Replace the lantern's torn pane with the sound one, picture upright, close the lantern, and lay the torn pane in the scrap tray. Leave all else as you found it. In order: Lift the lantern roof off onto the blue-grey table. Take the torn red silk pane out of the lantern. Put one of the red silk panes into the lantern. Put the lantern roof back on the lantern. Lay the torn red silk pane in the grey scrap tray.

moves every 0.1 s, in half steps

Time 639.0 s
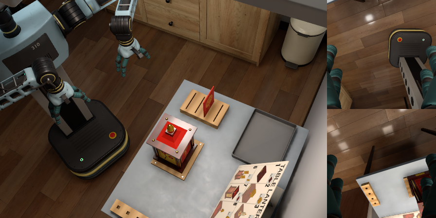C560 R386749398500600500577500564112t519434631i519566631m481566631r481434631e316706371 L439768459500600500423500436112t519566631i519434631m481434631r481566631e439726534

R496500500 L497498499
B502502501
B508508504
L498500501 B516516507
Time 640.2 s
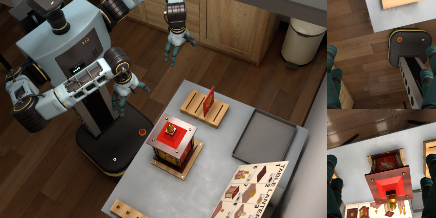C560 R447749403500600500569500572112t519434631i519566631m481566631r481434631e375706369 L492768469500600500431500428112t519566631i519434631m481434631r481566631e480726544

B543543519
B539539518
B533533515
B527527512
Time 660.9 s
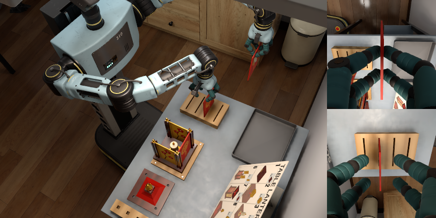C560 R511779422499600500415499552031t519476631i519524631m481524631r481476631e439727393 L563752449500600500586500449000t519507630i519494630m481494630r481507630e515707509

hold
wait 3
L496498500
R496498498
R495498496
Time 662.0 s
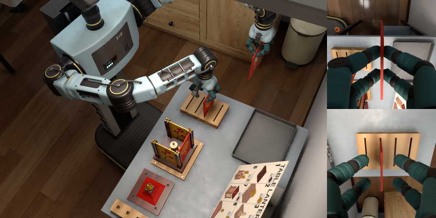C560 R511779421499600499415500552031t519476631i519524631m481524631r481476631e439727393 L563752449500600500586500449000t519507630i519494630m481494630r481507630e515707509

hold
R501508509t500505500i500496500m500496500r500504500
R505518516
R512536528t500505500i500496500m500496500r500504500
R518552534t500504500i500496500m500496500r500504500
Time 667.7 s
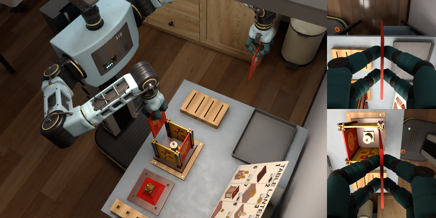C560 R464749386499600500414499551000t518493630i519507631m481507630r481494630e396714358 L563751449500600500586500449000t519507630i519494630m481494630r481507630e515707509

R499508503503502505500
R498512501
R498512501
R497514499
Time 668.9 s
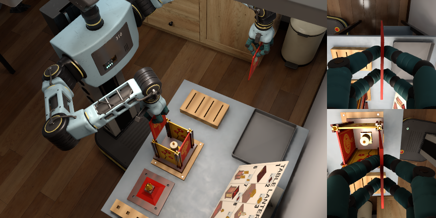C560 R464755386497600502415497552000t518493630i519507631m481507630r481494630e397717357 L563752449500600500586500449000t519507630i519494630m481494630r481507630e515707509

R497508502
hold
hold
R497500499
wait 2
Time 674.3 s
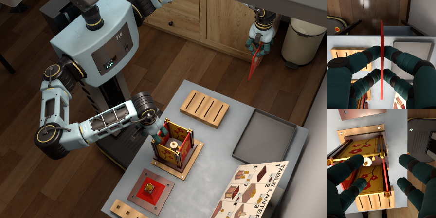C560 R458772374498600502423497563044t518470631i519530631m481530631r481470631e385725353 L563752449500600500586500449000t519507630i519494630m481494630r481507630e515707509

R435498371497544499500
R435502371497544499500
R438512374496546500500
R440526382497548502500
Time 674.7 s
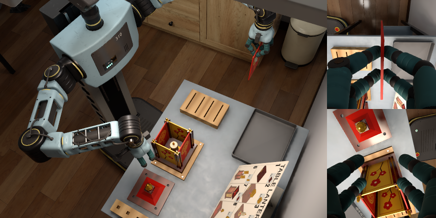C560 R449772354500600502440498580044t518470631i519530631m481530631r481470631e373727352 L563751449500600500586500449000t519507630i519494630m481494630r481507630e515707509

R449552402496550500500
R461576426497548499500
R474590452497544499500
R486590476497536499500e493520500
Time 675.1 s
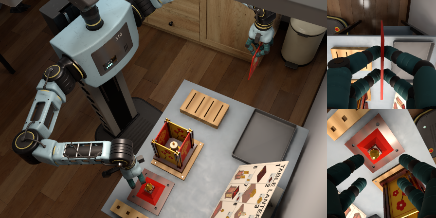C560 R442782341500600501463499593044t518470631i519530631m481531631r481470631e366731353 L563751449500600500586500449000t519507630i519494630m481494630r481507630e515707509

R492574491497526499500
R496554498497518499500
R497532502
hold
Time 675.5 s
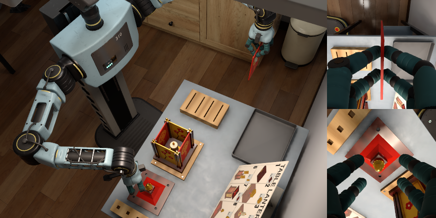C560 R441792339500600500474500597044t518470631i519530631m481531631r481470631e366733353 L563751449500600500586500449000t519507630i519494630m481494630r481507630e515707509

hold
hold
hold
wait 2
R505506501t500503499i500496499m500496499r500504499
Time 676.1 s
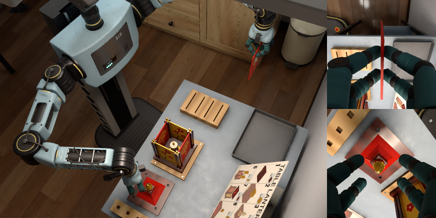C560 R441793339500600500475500597044t518470631i519530631m481530631r481470631e365733353 L563751449500600500586500449000t519507630i519494630m481494630r481507630e515707509

R514518504t500511498i500485497m500485497r500515497
R528540504500498500500t500504499i500494499m500495499r500505499
R536558506t500512497i500482496m500482496r500517496 Lt500482491
R537566504500496500500t500497501i500504502m500504502r500495502
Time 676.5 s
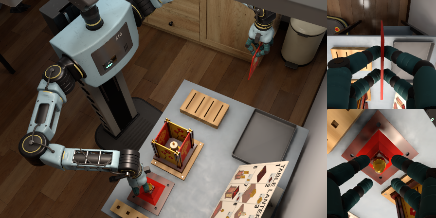C560 R445799340500600501474499597022t519480629i519518629m481518629r481482629e369735352 L563751449500600500586500449000t519507630i519494630m481494630r481507630e515707509

R531566505m500505502
R524564505
R515560503i500505501
R508560502
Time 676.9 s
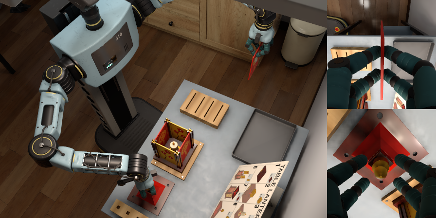C560 R449809340499600501473499596034t518474631i519525631m481525631r481474631e375738352 L563751449500600500586500449000t519507630i519494630m481494630r481507630e515707509

R505556501
R501548502e514514501
R501536502e510508501
R499522503e507502500
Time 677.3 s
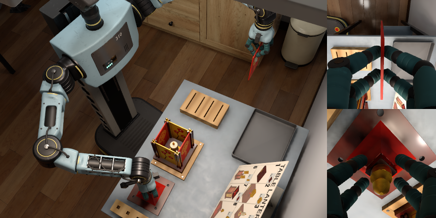C560 R450817340500600501473499596035t518474631i519525631m481526631r481474631e377741352 L563751449500600500586500449000t519507630i519494630m481494630r481507630e515707509

hold
hold
Rt500505500i500494500m500495500r500505500
hold
Rt500505500m500495500r500505500
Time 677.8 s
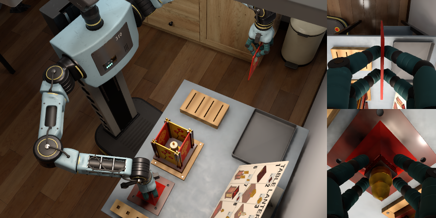C560 R450818340500600500473500596028t518478631i519522631m481523631r481477631e377741352 L563751449500600500586500449000t519507630i519494630m481494630r481507630e515707509

Rt500505500i500494500m500495500r500505500
Rt500505500i500494500m500495500r500505500
Rt500505500i500494500m500495500r500505500
Rt500505500i500494500m500495500r500505500
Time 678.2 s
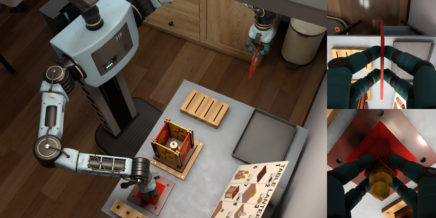C560 R450818340500600500473500596016t518483631i519516631m481518631r481482631e377741352 L563751449500600500586500449000t519507630i519494630m481494630r481507630e515707509

Rt500505500i500494500m500495500r500505500
Rt500501500i500494500m500495500r500505500
Rt500499500i500499500m500495500r500505500
Rt500505498i500493497m500494498r500506498
Rt500514495i500481491m500483492r500518492
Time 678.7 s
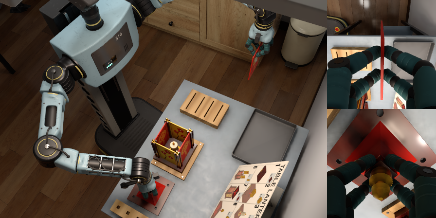C560 R450818340500600500473500596011t519485631i519512632m481513632r481486632e377741352 L563751449500600500586500449000t519507630i519494630m481494630r481507630e515707509

Rt500518492i500474486m500476487r500525487
Rr500524487
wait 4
R498496501
hold
hold
R499482503 L497506490498500497500
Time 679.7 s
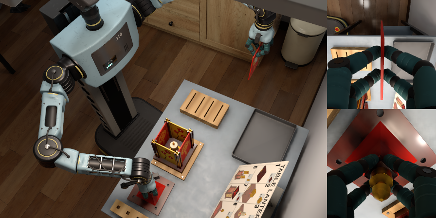C560 R450818340500600500473500596005t519489630i519510631m481511631r481488631e377741352 L563751449500600500586500449000t519507630i519494630m481494630r481507630e515707509

R499464503 L497514476496500493500
R500436504 L499530447491500484500
R500410504 L500546421487500478500
R503382505i500474485m500476486r500525486 L501558400483500471500
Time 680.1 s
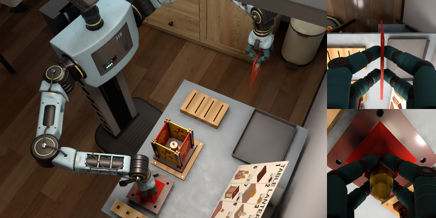C560 R450810340500600500473500596005t519489630i519510631m481511631r481488631e376739352 L563755442506600497586493449000t519507630i519494630m481494630r481507630e515707507

R501362506t499516492i500471482m500473484r500527484 L499566384480500466500
R502350508500502500500t499518490i500469479m500471481r500530481e501452502 L498570378477500465500e499514447
R503346510t499519490i500468479m501470481r501532480e508450502 L499572375476500463500
R504346511e514450504 L498574374476500463500
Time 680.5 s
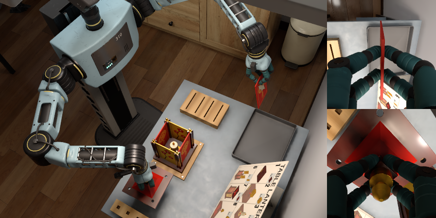C560 R451789341500600500474500597004t519490630i519510631m481511630r481488631e374732352 L564766423524596487583473451000t519507631i519494630m481494630r481507630e515710499

R507350517e524452505 L500574374476502463500
R518372534e532454507 L503582380475502461500e496546426
R531398556501502502500 L505588390475502461500e497560432
R550434584 L509592413477502465500e500568442
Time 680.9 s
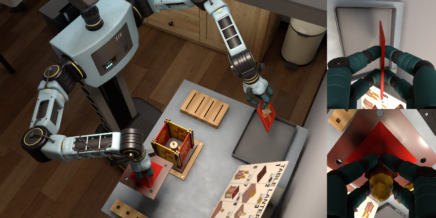C560 R453768345500600500474500597004t520490630i519510631m481511630r481488631e378725353 L565779404542587476575452455000t519508631i519494630m481494630r481507630e514715488

R565464610 L512588437479502468500e501566455
R573484624 L511570463484502477500e503556470
R577496631500502500500 L509552481488502484500e503544489
R575500627
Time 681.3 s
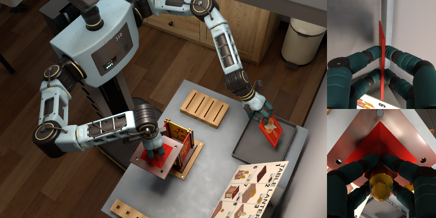C560 R464764362499600500475500597004t520490630i519510631m481511630r481488631e389721354 L567791395553579469567438460000t519508631i519494630m481494630r481507630e514724482

R569504622500502500500 L502514499
R556510599 L498504501498500497500
R543518577
R527524549
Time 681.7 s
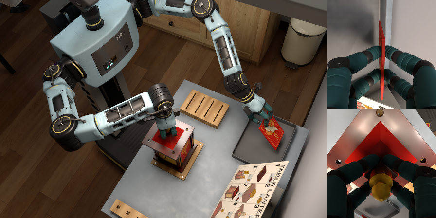C560 R474766378499600499476500597004t520490630i519510631m481511630r481488631e401720358 L568793395555577467566436460000t519508631i519494630m481494630r481507630e515725482

R514526527i501468479m501470481r501532480
R504520511t498518491i501468479m501470481r501532480
Ri501468479m501470481r501532480
Ri501468479m501470481r501532480
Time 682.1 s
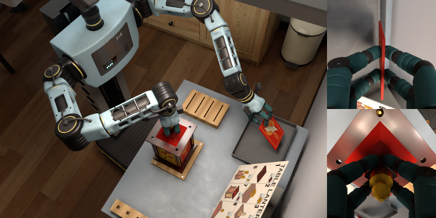C560 R476769381499600500476500597004t519490630i519510631m481511630r481488631e404722359 L568793395555577467566436460000t519508631i519494630m481494630r481507630e515725482

Ri501468479m501470481r501532480
Ri501468479m501470481r501532480
Ri501468479m501470481r501532480
Ri501468479m501470481r501532480
Ri501468479m501470480r501532479
R497498502i501468479m501470480r501532479
Ri501468479m501470480r501532479
Ri501468479m501470480r501532479
Ri501468479m501470480r501532479
Ri501468479m501470480r501532479
R498498501i501468479m502470480r501532479
Ri502468479m502470480r502532479
Ri502468479m502470480r502532479
R497498502i502468479m502470480r502532479
R497500502i502468479m502470480r502532479
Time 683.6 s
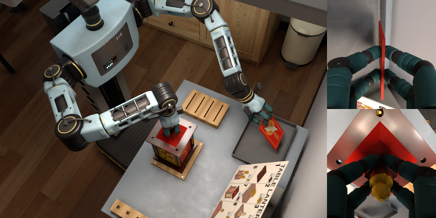C560 R476770381499600500476500597004t519490630i519510631m481511630r481488630e404722359 L568793395555577467566436460000t519508631i519494630m481494630r481507630e515725482

R497504502501500497500i502468479m502470480r502532479
R497508502i502468479m502470480r502532479
R497510502i502468479m502470480r502532479
R497512502i502468479m502470480r502532479 Li500529480
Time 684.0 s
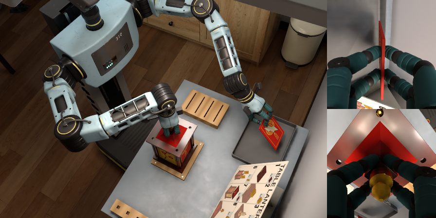C560 R476771381500600500476500597004t519490630i519510631m481511630r481488630e403723358 L568793395555577467566436460000t519508631i519494630m481494630r481507630e515725482

R498512501i502468479m502470480r502532479
R498512501i502468479m502470480r502532479e503500501
R498512501i502468479m502470480r502532479
R497512502i502468479m502470480r502532479
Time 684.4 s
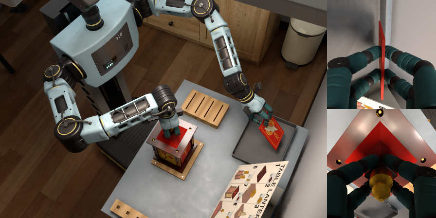C560 R476773381500600500476500597004t519490630i519510631m481511630r481488630e403723358 L568793395555577467566436460000t519508631i519494630m481494630r481507630e515725482

R497512502i502468479m502470481r502532479
R499512503i502468479m502470481r502532479
R499508503i502468479m502470481r502532479
R498498501i502468479m502470480r502532479
